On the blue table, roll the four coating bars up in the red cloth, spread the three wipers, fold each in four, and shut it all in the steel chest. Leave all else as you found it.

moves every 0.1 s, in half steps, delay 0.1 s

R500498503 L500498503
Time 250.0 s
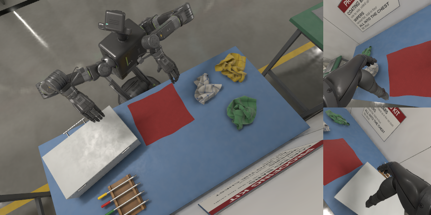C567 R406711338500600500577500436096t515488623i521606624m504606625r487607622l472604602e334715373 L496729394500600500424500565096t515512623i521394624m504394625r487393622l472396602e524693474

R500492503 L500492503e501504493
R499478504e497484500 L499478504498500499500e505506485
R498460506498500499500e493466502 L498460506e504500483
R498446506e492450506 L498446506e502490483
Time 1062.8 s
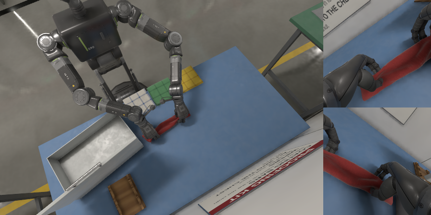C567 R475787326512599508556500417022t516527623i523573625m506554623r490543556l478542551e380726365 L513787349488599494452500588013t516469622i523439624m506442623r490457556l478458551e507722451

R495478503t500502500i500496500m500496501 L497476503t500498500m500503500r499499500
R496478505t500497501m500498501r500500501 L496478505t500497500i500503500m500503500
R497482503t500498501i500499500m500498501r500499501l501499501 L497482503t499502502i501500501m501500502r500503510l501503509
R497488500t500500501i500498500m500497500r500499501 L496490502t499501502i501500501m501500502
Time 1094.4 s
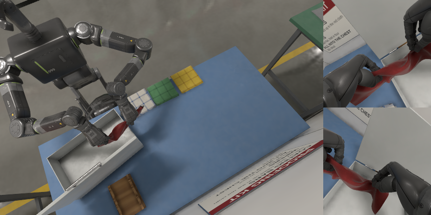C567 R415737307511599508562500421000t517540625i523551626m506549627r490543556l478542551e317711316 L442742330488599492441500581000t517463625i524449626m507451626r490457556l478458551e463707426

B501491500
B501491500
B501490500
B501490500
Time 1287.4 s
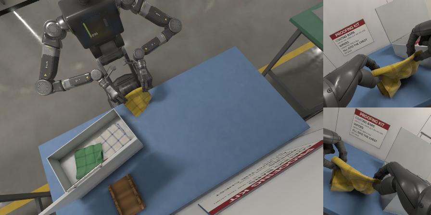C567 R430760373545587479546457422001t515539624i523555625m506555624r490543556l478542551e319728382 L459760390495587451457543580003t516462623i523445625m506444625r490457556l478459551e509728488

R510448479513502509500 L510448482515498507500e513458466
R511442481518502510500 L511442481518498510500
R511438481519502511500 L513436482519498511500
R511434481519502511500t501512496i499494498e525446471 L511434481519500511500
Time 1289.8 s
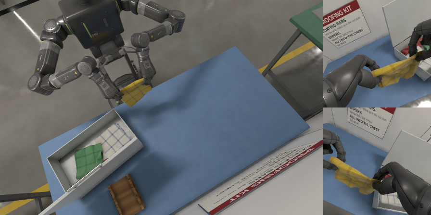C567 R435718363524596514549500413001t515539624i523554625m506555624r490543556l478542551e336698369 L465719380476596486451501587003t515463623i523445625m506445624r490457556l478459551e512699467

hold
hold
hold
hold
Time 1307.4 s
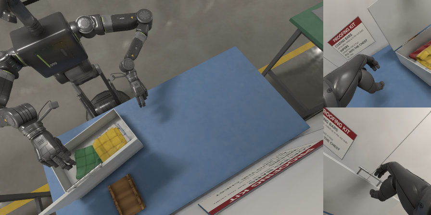C567 R409672271530588464557453433045t515517624i523577625m507577625r490540566l479539560e311675321 L458745362509593465452534581042t515482624i524424625m506425625r490460566l479461560e465698474

R531506461495500496500 L520510520501502498500
R530506465495500496500 L517508517501502498500
R518504479 L511504512
R505500491
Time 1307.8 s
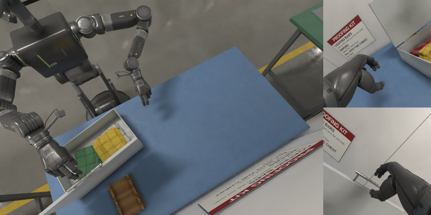C567 R416674263532587462556451434045t515517624i523577625m507577625r490540566l479539560e319675324 L462747365509594466454534582042t515482624i524424625m506425625r490460566l479461560e464697478

hold
hold
hold
hold
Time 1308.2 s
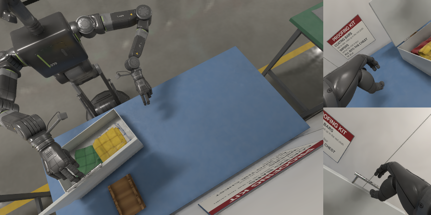C567 R416674262532587462556450434045t515517624i523577625m507577625r490540566l479539560e319675324 L463747365509594466454534582042t515482624i524424625m506425625r490460566l479461560e464697478

R497498503
L498498499
hold
hold
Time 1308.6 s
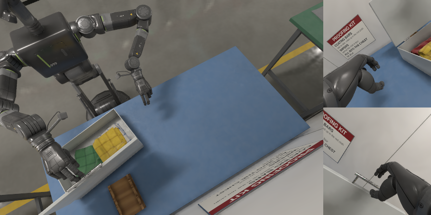C567 R417674263532587462556450434045t515517624i523577625m507577625r490540566l479539560e319675324 L463747365509594466454534582042t515482624i524424625m506425625r490460566l479461560e464697478

hold
R502510494t500502500i500499500m500499500
R509522487t501508499i500496499m500496499r500500498l500500499
R513530482t500502500i500499500m500499500r500500499
R513528482t500508499i500496500m500496499r500500499
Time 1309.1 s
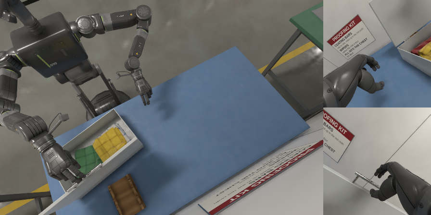C567 R418677261532587462556450434039t516521624i523574625m507575625r490540565l479539559e321677324 L463747365509594466454534582042t515482624i524424625m506425625r490460566l479461560e464697478

R508522488t499500501i500499501m500499501r500500501
R504514493t500502500i500496500m500496500l500500501
R500512494t500502501i500495500m500496501
R500512494i500495500m500495500
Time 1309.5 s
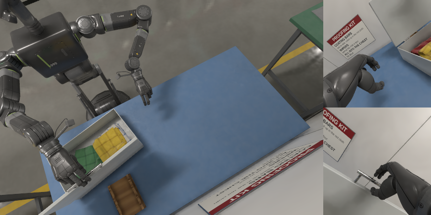C567 R420682258532587462556450434034t515523624i523572625m507572625r490540566l479539560e324678325 L463747365509594466454534582042t515482624i524424625m506425625r490460566l479461560e464697478

R501512496t500506499i500496499m500497499r500500499l500500499
R501510496t501519495i499490498m499491497r500500497l500500498
R501506498t499500500i500499500m500499500r499500500l500501500
Rt500494501i500502501r500500501l500500501
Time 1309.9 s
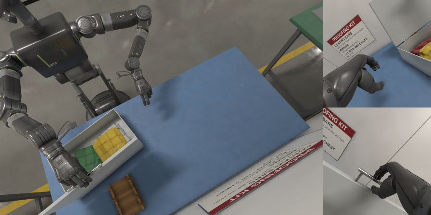C567 R421684257532587462556450434013t516536622i523563624m506564624r490540564l479539558e325680326 L463747365509594466454534582042t515482624i524424625m506425625r490460566l479461560e464697478

Ri501505501
Rt500500501i500498501m500498501
Rt500504500i500495500m500496500
Rt500505500i500494500m500495500
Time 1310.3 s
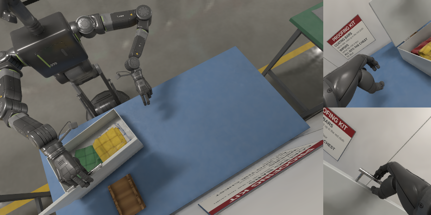C567 R421685257532587462556450434022t515528624i524565626m506566625r490540566l478539560e325680326 L463747365509594466454534582042t515482624i524424625m506425625r490460566l479461560e464697478

Rt500505500i500494500m500495500
Ri500494500m500495500
Rt500504500i500494500m500495500
Rt500504500i500494500m500495500
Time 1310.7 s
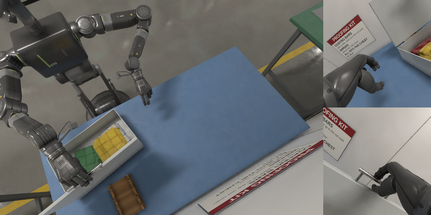C567 R421685257532587462556450434010t515534624i524557626m506559625r490540566l478539560e325680326 L463747365509594466454534582042t515482624i524424625m506425625r490460566l479461560e464697478

Rt500504500i500494500m500495500
Rt500504500m500495500
Rt500504500i500497499m500495500
Rt500504500
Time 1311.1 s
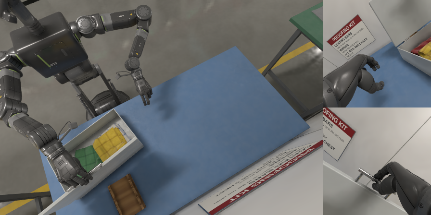C567 R422684257532587462556450434000t515539624i524554627m506553626r490540566l478539560e325679326 L463747365509594466454534582042t515482624i524424625m506425625r490460566l479461560e464697478

Rt500501500i499495499m500499500
Rt501513495i497490497m499494497r500500499l501500499
Rt503526487i495484493m499488492r500500497l501500497
Rt504533481i494479490m498485490
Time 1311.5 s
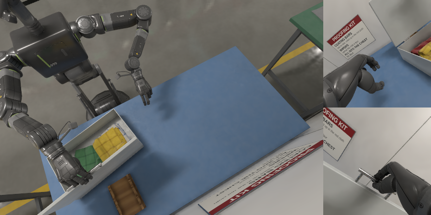C567 R422685257532587462556450434000t515541624i524552626m506549625r490540565l479539559e325680326 L463747365509594466454534582042t515482624i524424625m506425625r490460566l479461560e464697478

Rt504531483i496479490r500500497l501500497
Rm501492495r500500497l501501497
Rt503528485
Rr500500497l500500498
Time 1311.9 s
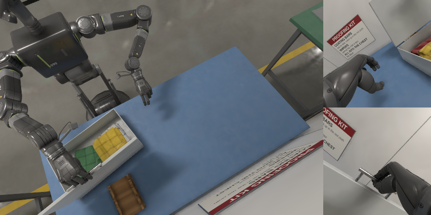C567 R421685257532587462556450434000t517544623i524551626m505543621r491540561l480539555e325680325 L463747365509594466454534582042t515482624i524424625m506425625r490460566l479461560e464697478

Rl500500498
Rr499500497l500500498
hold
R493490505
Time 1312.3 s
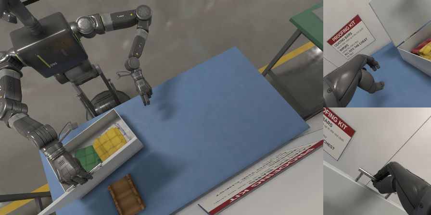C567 R421685257532587462556450434000t517544623i525551626m505542620r490540558l479540553e325680325 L463747365509594466454534582042t515482624i524424625m506425625r490460566l479461560e464697478

R493488505t502528485r500501499l500501499
hold
hold
R491490511r500501499l500501499e489492498
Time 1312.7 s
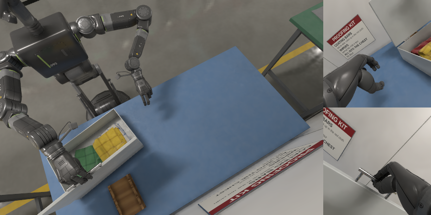C567 R421685257532587462556450434000t517544623i525551626m505542620r490541557l479541552e324680325 L463747365509594466454534582042t515482624i524424625m506425625r490460566l479461560e464697478

R484492518
R479492524
R475490529500500500500t501529485r500502499
R468492534
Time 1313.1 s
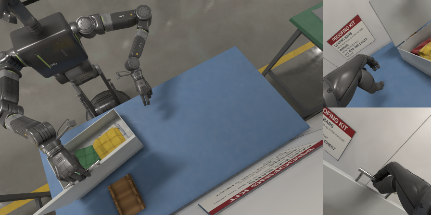C567 R418684260532586461556450434000t517544623i525551626m505542620r490542556l478541551e319680323 L463747365509594466454534582042t515482624i524424625m506425625r490460566l479461560e464697478

R466492539
R462494544
R459496544
R457498547
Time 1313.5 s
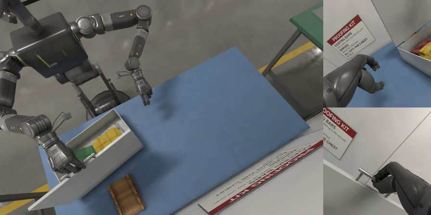C567 R412684268532586461555449434000t516544623i524551626m505542620r490543556l478541551e309683319 L463747365509594466454534582042t515482624i524424625m506425625r490460566l479461560e464697478

R455498549
R457502550
R457504550e456504493
R454506550e457504495
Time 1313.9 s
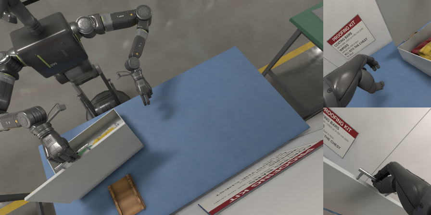C567 R404686278532586461555449434000t516544623i524550626m505542620r490543556l478541551e300685318 L463747365509594466454534582042t515482624i524424625m506425625r490460566l479461560e464697478

R454508550498500499500e456508496 Le501498498
R455510549497500497500m499494496
R457512547495498496500
R457514547495498496500
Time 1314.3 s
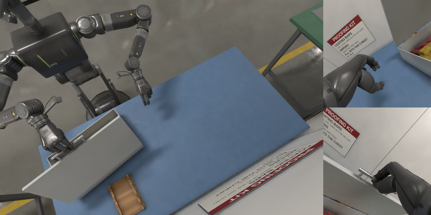C567 R396689288534585459554447435000t517544623i524550626m506542620r490543556l478541551e290688317 L463747365509594466454534582042t515482624i524424625m506425625r490460566l479461560e464697478

R457516547495500496500
R457520547495500496500
R458522546495500496500
R458524546497498497500t500529484e462514504
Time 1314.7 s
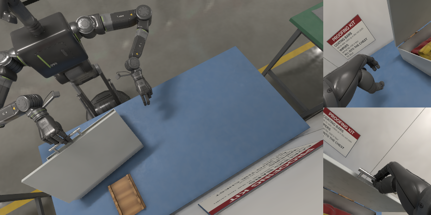C567 R388694296537582456552442437000t517544623i525550626m506542620r490543556l478541551e282694317 L463747365509594466454534582042t515482624i524424625m506425625r490460566l479461560e464697478

R459524544497498497500e466512505
R461526543495500496500e471516506
R461530543494500495500i493481491m499494496
R461532543494500495500
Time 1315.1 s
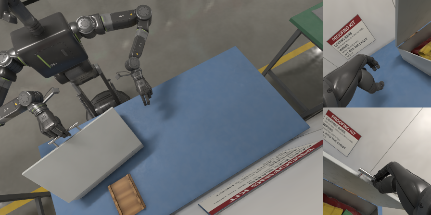C567 R381701305540579453550438439000t517544623i525550626m506542620r490543556l478541551e275698319 L463747365509594466454534582042t515482624i524424625m506425625r490460566l479461560e464696478

R463530540493500496500
R475516526494498498500
R487502512
hold
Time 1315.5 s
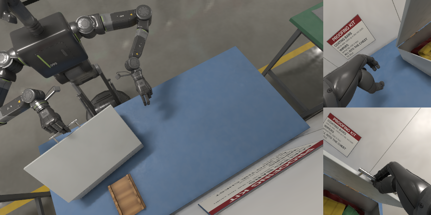C567 R377707309542576450549435442000t517544623i525550626m505541620r490543556l478541551e271702320 L463747365509594466454534582042t515482624i524424625m506425625r490460566l479461560e464697478

R493492505
hold
R489498509500500500500
R481510518497500497500
R475522526494500495500
R471530530491498495500
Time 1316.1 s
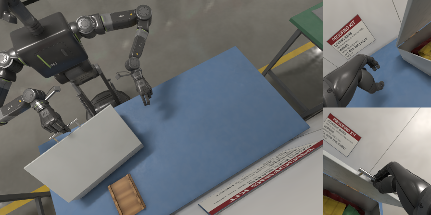C567 R376709311543575449547433443000t517544623i525550626m505541620r490543556l478541551e269705321 L463747365509594466454534582042t515482624i524424625m506425625r490460566l479461560e464696478

R468536534491498495500e473526513
R467540535492498493500e472532518
R468544534491500492500e474532517
R468546534491500492500e475536520
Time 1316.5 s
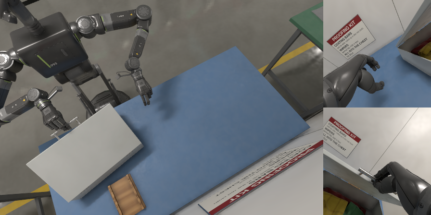C567 R371717317547569445544428447000t517544623i526550626m505541620r490543556l478541551e264712324 L463747365509594466454534582042t515482624i524424625m506425625r490460566l479461560e464697478

R470548532490498494500
R471552530490498494500
R472554529490500494500
R474554527491500492500
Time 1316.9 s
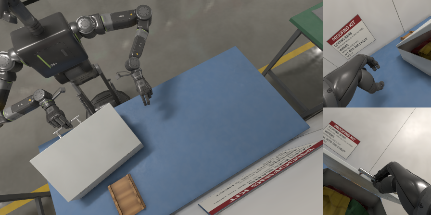C567 R367728322550562440540422452000t517544623i526550626m505541620r490543556l478541551e259721330 L463747365509594466454534582042t515482624i524424625m506425625r490460566l479461560e464697478

R476554524492498493500e479528524
R478554523493498496500e483522520
R480552520494500498500e487522518
R481554518494500498500e489522519
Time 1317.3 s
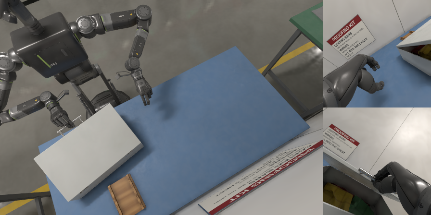C567 R364739325553556436536417457000t517544623i526550626m505541620r490543556l478541551e256727334 L463747365509594466454534582042t515482624i524424625m506425625r490460566l479461560e464697478

R483552517494498498500e490520518
R483552517496498499500e491520516
R485548514497498497500e495518515
R487546512497500497500
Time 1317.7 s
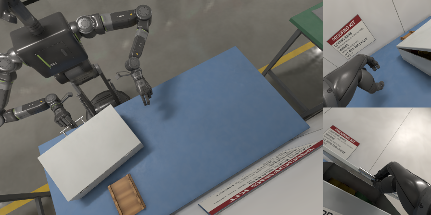C567 R362749327555552434533414460000t517544623i526550626m505541620r490543556l478541551e255731337 L463748365509594466454534582042t515482624i524424625m506425625r490460566l479461560e464697478

R488542511496500499500t500528485
R489540509497500500500
R489534509
R491528508497498500500
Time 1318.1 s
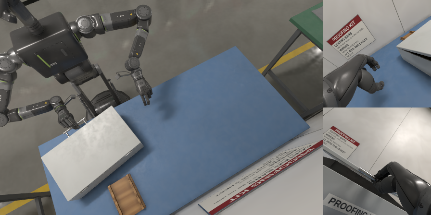C567 R361757328556549433531413462000t517544623i526550626m505541620r490543556l478541551e256735340 L463747365509594466454534582042t515482624i524424625m506425625r490460566l479461560e464697478

R491524508
R492522506
R492518506500500500500
R490516505
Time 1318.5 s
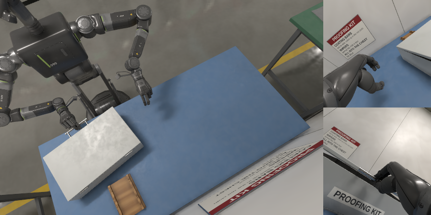C567 R361761328557547433530412464000t517544623i526550626m505541620r490543556l478541551e256736341 L463747365509594466454534582042t515482624i524424625m506425625r490460566l479461560e464697478

R490514505
R492512506
R492510506499500502500
hold
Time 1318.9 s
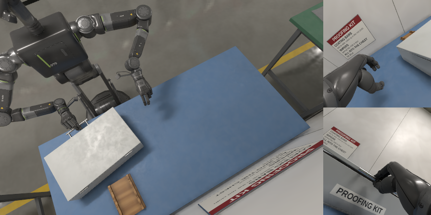C567 R361764328557546432529411464000t516544623i526550626m505541620r490543556l478541551e257737342 L463747365509594466454534582042t515482624i524424625m506425625r490460566l479461560e464697478

hold
hold
R493504505i492480490m499494496
R492508503
R490510505
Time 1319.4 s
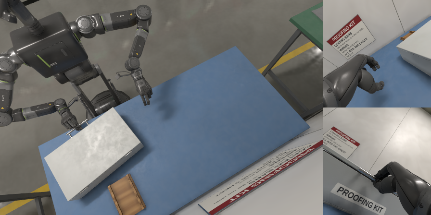C567 R361764328557546432529411465000t516544623i525550626m505541620r490543556l478541551e257738342 L463747365509594466454534582042t515482624i524424625m506425625r490460566l479461560e464697478

R492510503
R492508503
R492508503e501496496
Rt500527486i492479490
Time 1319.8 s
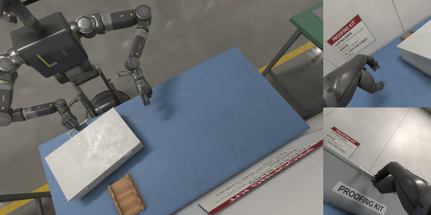C567 R361765328558545432529411465000t516545623i525550626m505541620r490543556l478541551e257738342 L463747365509594466454534582042t515482624i524424625m506425625r490460566l479461560e465697478

R493508505
hold
hold
R489504506
R488498508
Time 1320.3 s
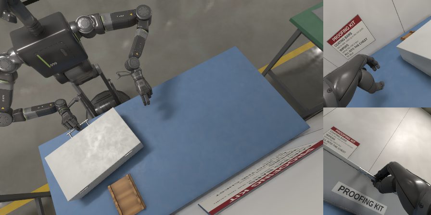C567 R361765328557546432528411464000t517545623i526551626m505541620r490543556l478541551e257738341 L463747365509594466454534582042t515482624i524424625m506425625r490460566l479461560e465697478

R485498508
R481498510
R477500512
R475500513
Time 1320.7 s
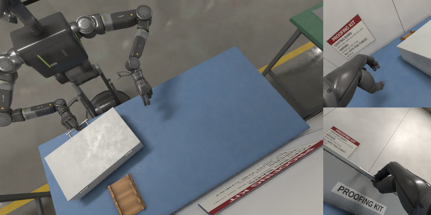C567 R360765328557546432529411464000t517544623i526550626m505540620r490543556l478541551e256737342 L463747365509594466454534582042t515482624i524424625m506425625r490460566l479461560e464697478

R481502513
R482502511
R482502511
R481502513
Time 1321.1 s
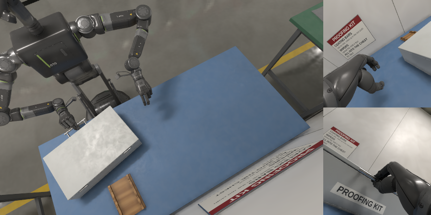C567 R357765329557546432529411464000t517544623i526550626m505540620r490543556l478541551e254736342 L463747365509594466454534582042t515482624i524424625m506425625r490460566l479461560e464697478

R480502514
R482500511
hold
R492502506
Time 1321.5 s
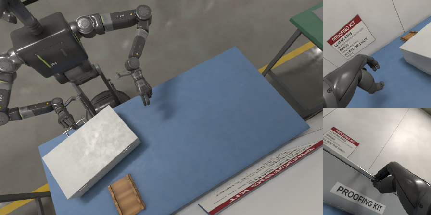C567 R355765330557546432529411464000t517544623i526550626m505540620r490543556l478541551e253736343 L463747365509594466454534582042t515482624i524424625m506425625r490460566l479461560e464697478

hold
hold
Rt499526487m499494496
R492504506
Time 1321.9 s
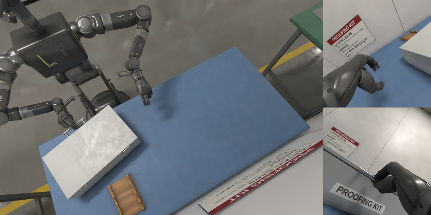C567 R355765330557546432529411465000t517544623i526550626m505540620r490543556l478541551e252736343 L463747365509594466454534582042t515482624i524424625m506425625r490460566l479461560e464697478

R492506506
R492506506t499514494i495489496m500497498
Rt500501500i500501500m500501500
Rt500499500
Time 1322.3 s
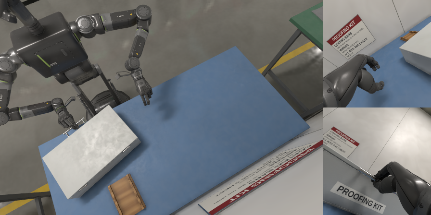C567 R355765330557546432529411465000t516544623i526551626m505540620r490543556l478541551e253736343 L463747365509594466454534582042t515482624i524424625m506425625r490460566l479461560e464697478

R492504506t500499500i500501500m500502500
Rt499499499i500501500m500503500
Rt499498499i500503500m500504500
Rt498490500i500510498m501513503r500498504l500499503
